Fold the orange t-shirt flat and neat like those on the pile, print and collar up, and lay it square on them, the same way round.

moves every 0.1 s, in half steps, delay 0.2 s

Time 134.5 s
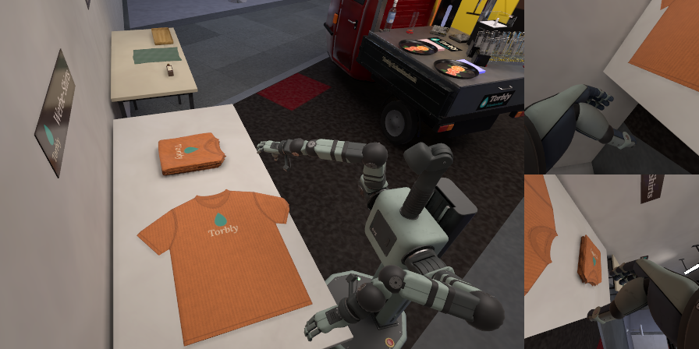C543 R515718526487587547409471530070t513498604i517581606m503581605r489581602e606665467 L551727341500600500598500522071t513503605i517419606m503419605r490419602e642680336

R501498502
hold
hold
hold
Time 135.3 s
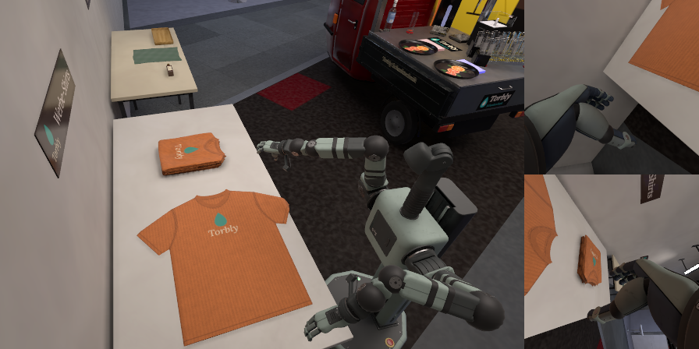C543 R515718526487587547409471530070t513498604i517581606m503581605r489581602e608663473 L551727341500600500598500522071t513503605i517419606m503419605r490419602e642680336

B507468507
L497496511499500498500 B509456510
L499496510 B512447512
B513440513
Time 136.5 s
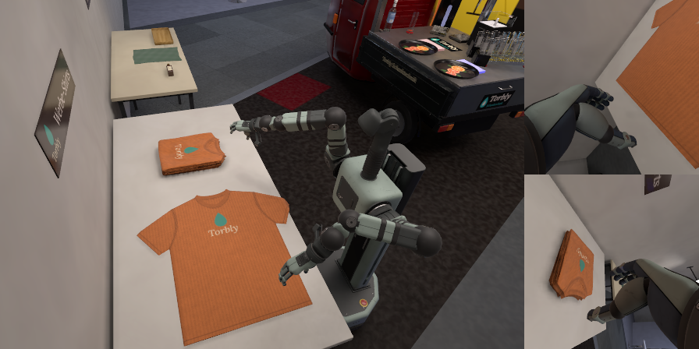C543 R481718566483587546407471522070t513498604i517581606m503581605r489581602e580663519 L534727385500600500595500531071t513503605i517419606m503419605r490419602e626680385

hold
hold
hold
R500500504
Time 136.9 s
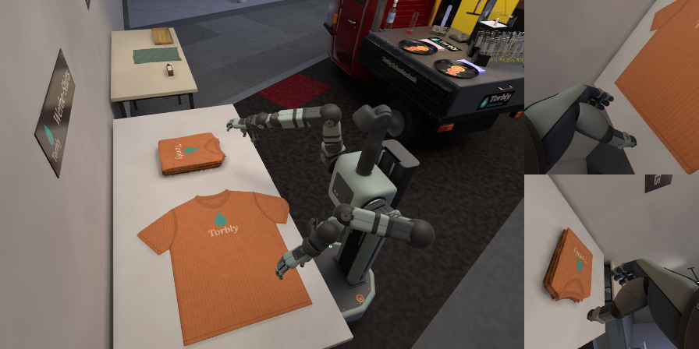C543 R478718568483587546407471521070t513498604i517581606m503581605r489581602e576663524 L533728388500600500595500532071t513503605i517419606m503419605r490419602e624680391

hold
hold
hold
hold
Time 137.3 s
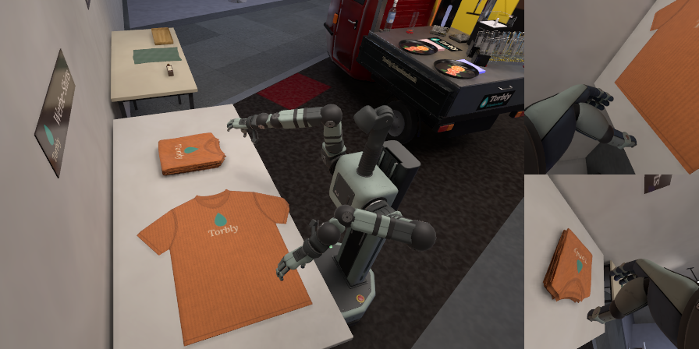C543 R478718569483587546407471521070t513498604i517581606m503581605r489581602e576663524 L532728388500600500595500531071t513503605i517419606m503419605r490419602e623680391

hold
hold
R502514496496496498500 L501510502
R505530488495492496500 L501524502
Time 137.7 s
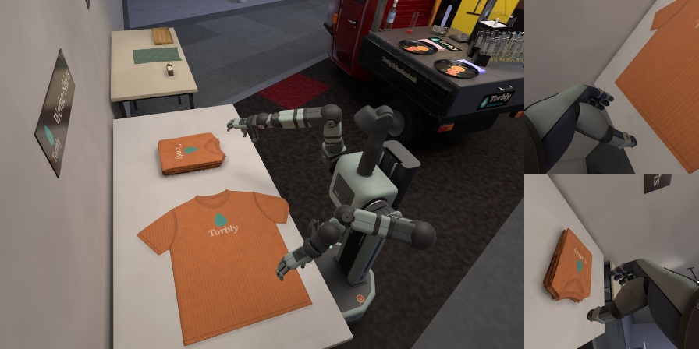C543 R478718568483587546407471521070t513498604i517581606m503581605r489581602e576663524 L533728388500600500595500531071t513503605i517419606m503419605r490419602e623680391

R507540480492490495500 L501536502
R507546477491488493500 L503540501
R506550475490486492500 L503544501
R508556474489486493500 L501546502
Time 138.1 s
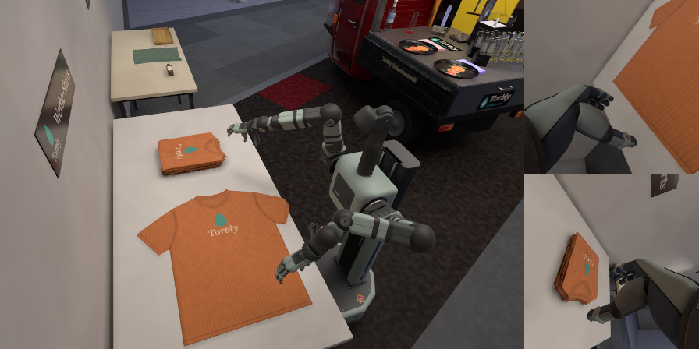C543 R479724565483589541405474517070t513498604i517581606m503581605r489581602e576663525 L532733388500600500595500531071t513503605i517419606m503419605r490419602e623681390

R509560472489484493500 L501550502
R508564470488484491500 L503554501
R508566470488484491500 L503556501
R508568467488482491500 L501558502
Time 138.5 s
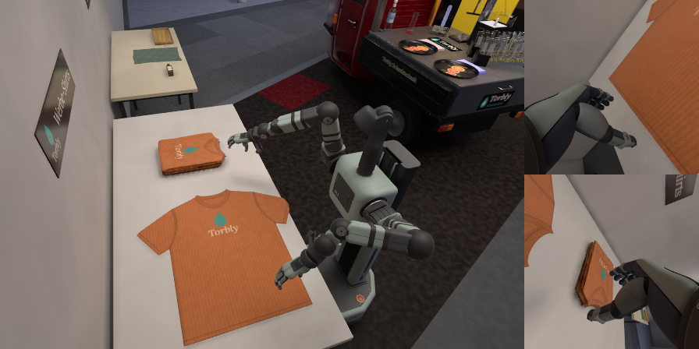C543 R480739558485594531402482507070t513498604i517581606m503581605r489581602e572663530 L532745388500600500595500531071t513503605i517419606m503419605r490419602e623686386

R508570467487482489500 L501558502
R508570467487482489500 L503560501
R508570467485482490500 L503560501
R508568467486482492500 L501558502
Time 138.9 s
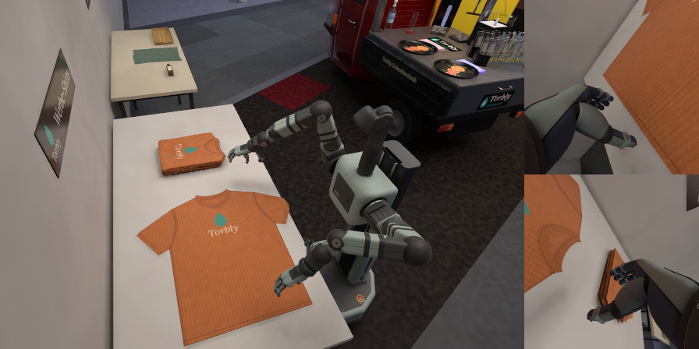C543 R481752551488597522401488497070t513498604i517581606m503581605r489581602e567664533 L532756388500600500595500531071t513503605i517419606m503419605r490419602e621690383

R507566468488482491500 L501556502e485528486
R507564468488484491500 L501554502
R508560470488484491500 L502552499
R507556473489484493500 L502550499
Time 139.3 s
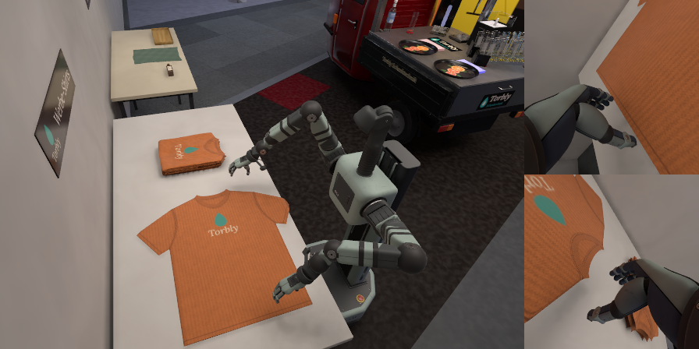C543 R483766543493599512401494484070t513498604i517581606m503581605r489581602e559667538 L532769388500600500595500532071t513503605i517419606m503419605r490419602e619695381

R506554475490486494500 L501544502
R506550478491488493500 L501540502
R505542481491490493500 L503536501
R504534484492492495500 L503530501
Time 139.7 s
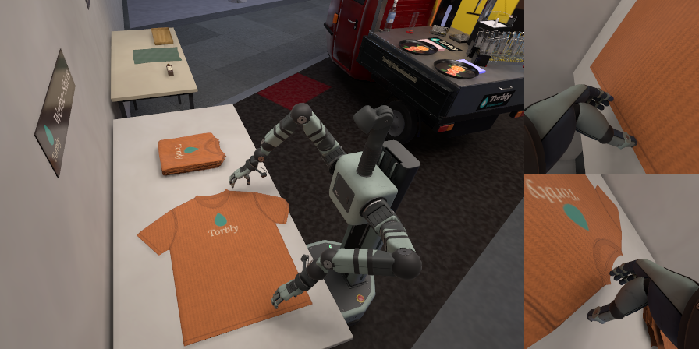C543 R484779537497600504403498474070t513498604i517581606m503581605r489581602e550673542 L532779387500600500595500532071t513503605i517419606m503419605r490419602e616699379

R504518491496494498500 L503516501
R503506498
hold
hold
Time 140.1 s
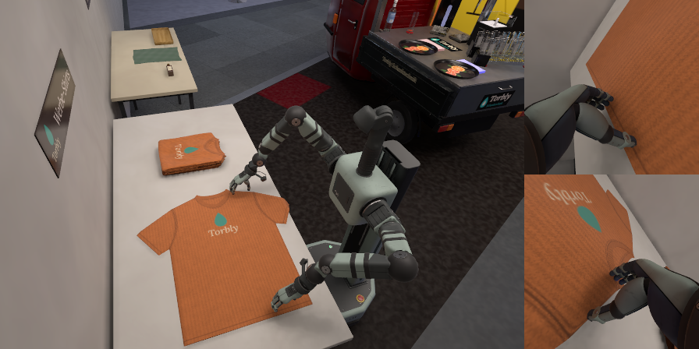C543 R484785534500600500405500469070t513498604i517581606m503581605r489581602e544678545 L532785387500600500595500532071t513503605i517419606m503419605r490419602e614702378

R501500502 L501500502
R500510500 L501510497
R499520498 L502520492
R500518500 L502520492
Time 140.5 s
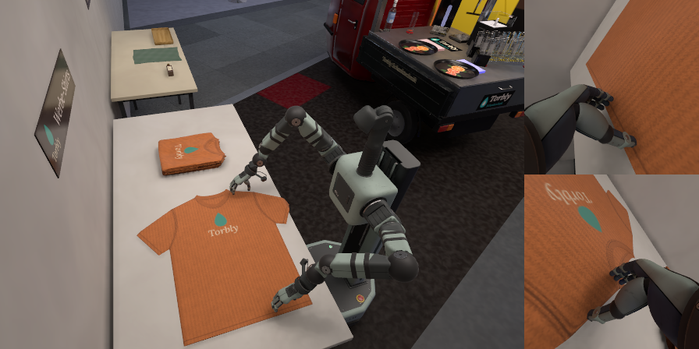C543 R484786534500600500405500469070t513498604i517581606m503581605r489581602e544679544 L533786387500600500595500532071t513503605i517419606m503419605r490419602e614702378

R503510501 L502510496
R503506501 L503506501
R503506501 L504504502
R501506502 L501506502
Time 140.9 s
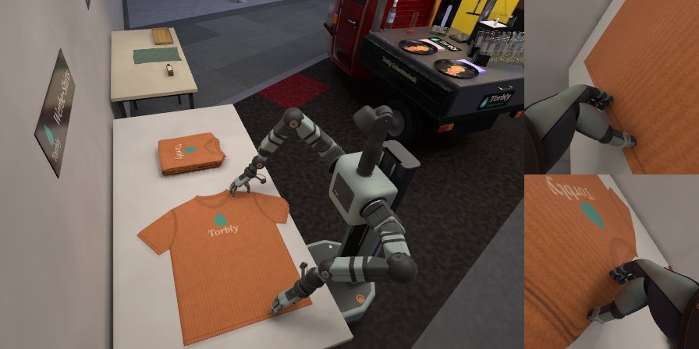C543 R484789534500600500405500469070t513498604i517581606m503581605r489581602e542680544 L533789386500600500595500532071t513503605i517419606m503419605r490419602e614704377

R501506502 L501506502
R501506502 L501504502
Ri501500499 L503506501
L501506502i501501500
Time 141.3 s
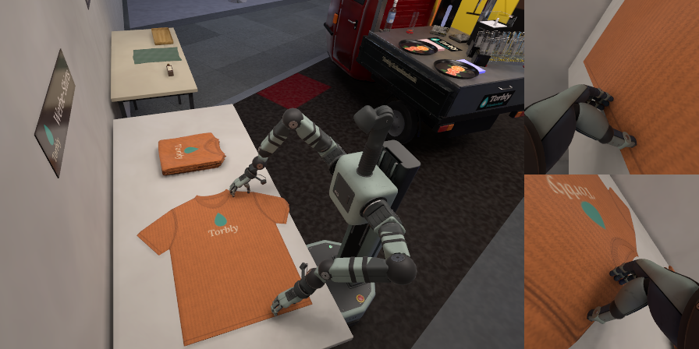C543 R484789533499600500405499469070t513498604i517581606m503580605r489581602e541681544 L533790386500600500595500532071t513503605i517419606m503419605r490419602e613704377

Rt500502500m500499500r500498500 Lt500499500m500502501r500502500
R503506501i500498500r500497500 Li500499500m500501500r500503500
Rt500508501i500495501m500497501r500494500 Lt500489501i500505501m500504500r500505500
R504506502t500513501i500492501m500495501r500494500 Lt501480501i500510501m500506500
Rt500514501i500492501 Lt501471499i500516501m500509500r500503500
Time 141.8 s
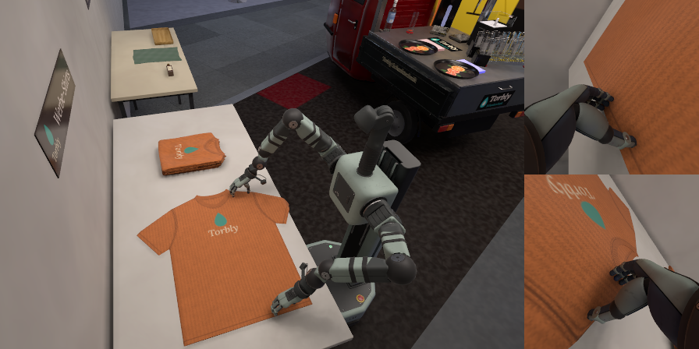C543 R484790533499600500405499469069t513499604i518581605m503580605r490579602e541681544 L532790386499600500595501532071t512503605i518419606m503420605r490420602e613704377

Rt501516499i500491500m500494500r500497500 Lt502472497i500516500m500509500r500503500
Rt501516499i500490500m500494500r500497500 L503508501t502479495i500514498m500509499r500505500
Rt501515498i500490500m500493500r500496500 Lt501489496i500514497m500512499r500508500
Ri500491499m500493500r500495500 L505506501i500513497m500513499r500508500
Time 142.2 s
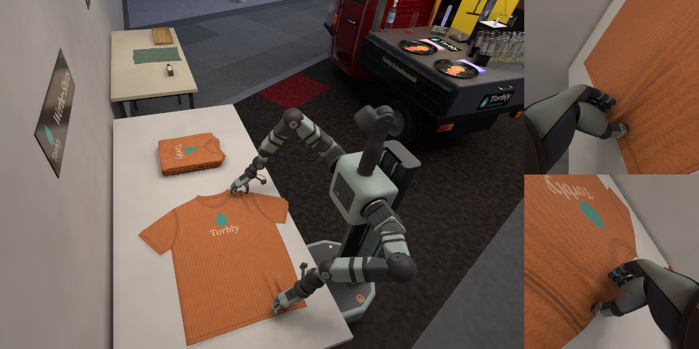C543 R484789533499600500405499469052t513510605i518573606m503575605r490573602e541681544 L532790386499600500595501532036t513478605i517431607m503428605r490425602e613704377

R504506502t500501499i500496499m500496500r500497500 Lt499504501i500505499m500506500r500504500
Rt499490501i500502500m500501500r500501500 Lt498517503i500493501m500494501r500498500
Rt499484501i500507500m500504500r500504500 Lt498524503i500485501m500487501r500495500
Rt499485501m500505501 Lt499523502i500484501m500487501r500495500
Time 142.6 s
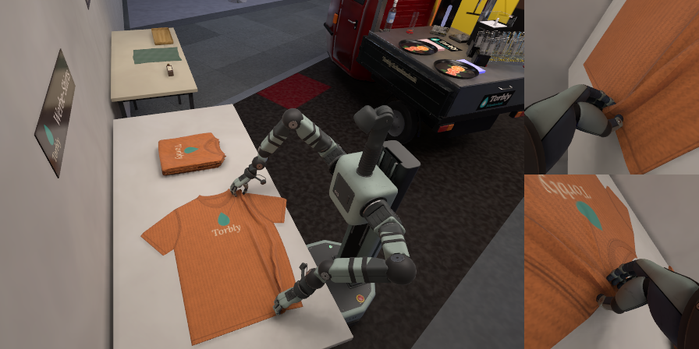C543 R484789533499600500405499469030t514523604i518565605m504567605r490569602e541681544 L532790386499600500595501532013t514468601i517444604m503441604r490433602e613704377

Rt499487500i500506500m500504501 Lt500518500i500487500m500490501
Rt500491499i500504500m500503500 Lt500513500i500491500m500493501
Rt500494499i500503500m500503500 Li500494500m500495501
Rt500501500i500499500m500500501r500498500 Lt500499500i500501501m500500501r500502500
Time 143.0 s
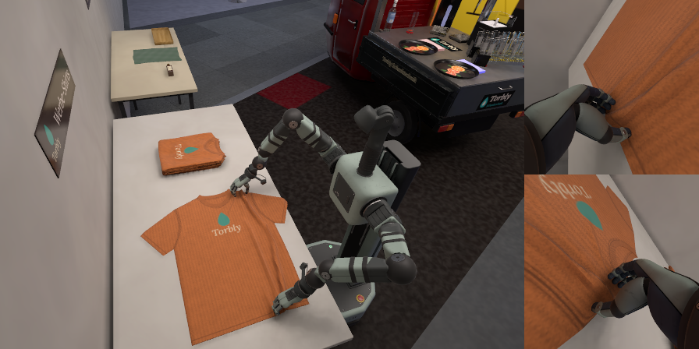C543 R484789533499600500405499469051t512508605i518571605m504571605r490572602e541681544 L533790386499600500595500532051t513493604i517429605m503429605r490428602e613704377

Rt500505500i500497500r500496500 Lt500493500i500504500r500504500
Rt501516500i500492500m500496500r500494500 L503506501t501480499i500511500m500505500r500504500
R504506502t501524497i500487499m500493499 Lt502471496i500517499m500508499
R504508502t502527495i500484498m500490499r500495500 Lt502468493i500520497m500511498r500504500
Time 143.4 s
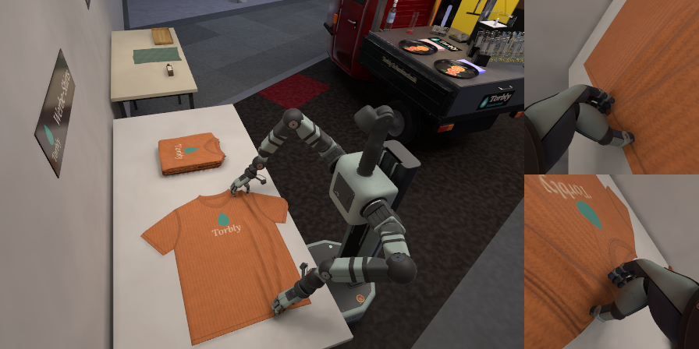C543 R484789533499600500405499469054t512505604i518572605m504571605r490571602e541681544 L533790386499600500595501532058t513497604i517426605m504427605r490429602e613704377

Rt501517496m500491499r500493500 Lt501479494i500516497m500511498r500507500
Rt500506499m500494500r500493500 Lt500492498m500508500r500508500
R505504504t499496502i500499501m500499501r500497500 Lt499505502i500501500m500502501r500504500
Rt499487503i500505501m500504501r500502500 Lt499515505i500493502m500496502r500499500
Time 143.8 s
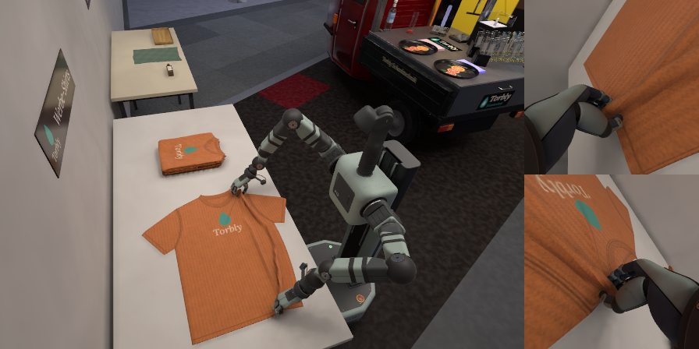C543 R484790533499600500405499469016t514531601i518558604m504561604r490564602e541681544 L532790386499600500595500532010t514465599i517445603m504439603r490435602e613704377

Rt499483503i500509501m500506501r500505500 Lt498521505i500488503m500493502r500495500
Rt499486502i500509501m500506501r500505500 Lt499519503i500488502m500493502
Rt499490501i500508501m500505501 Lt499516501i500490501m500494501
Rt500493501i500506501m500504502 Lt500511500i500492500m500495501
